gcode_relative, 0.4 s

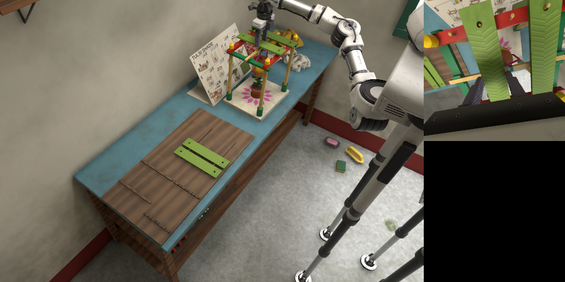R 813 -258 378, 0 0 -100, -7 -100 0, 49. Base. Camera 229 929 1189, 38 -52 -76, -81 -59 -1

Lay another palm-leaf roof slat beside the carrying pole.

G91 G1 X-0.7 Y-0.2 Z-7.0 A0.0 B0.0 C0.0 S38.0
